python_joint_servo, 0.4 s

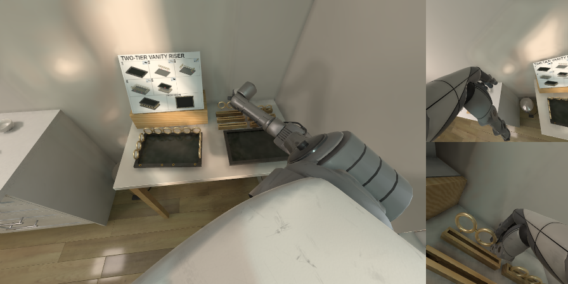R joints 18 45 -9 71 19 -49 41, 666 -654 974, 12 -8 -99, 84 -52 14, 1, tips 17 39 133, 24 57 135, 6 56 136, -11 52 132. L joints 126 50 -71 72 93 -98 51, 667 132 1706, 0 0 -100, -100 0 0, 104, tips 9 10 133, 25 -112 135, 6 -113 135, -11 -113 131. Torso joints 931. Base. Head -38 52. Camera 116 -48 1622, 48 -37 -79, -61 -79 0
right.servo_j([0.312, 0.788, -0.158, 1.231, 0.326, -0.857, 0.710])
right.gripper.move(0.001)
right.move_thumb(0.017, 0.039, 0.133)
right.move_index(0.024, 0.057, 0.135)
right.move_middle(0.006, 0.056, 0.136)
right.move_ring(-0.011, 0.052, 0.132)
left.servo_j([2.202, 0.871, -1.238, 1.256, 1.628, -1.708, 0.885])
left.gripper.move(0.104)
left.move_thumb(0.009, 0.010, 0.133)
left.move_index(0.025, -0.112, 0.135)
left.move_middle(0.006, -0.113, 0.135)
left.move_ring(-0.011, -0.113, 0.131)
torso.move(0.931)
base.move(0.000, 0.000, 0.000)
head.move(-0.657, 0.915)

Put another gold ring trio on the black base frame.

right.servo_j([0.139, 0.831, -0.097, 1.618, 0.284, -1.076, 0.827])
right.gripper.move(0.000)
right.move_thumb(0.018, 0.053, 0.128)
right.move_index(0.023, 0.048, 0.131)
right.move_middle(0.006, 0.050, 0.133)
left.servo_j([2.203, 0.871, -1.238, 1.253, 1.629, -1.709, 0.883])
torso.move(0.930)
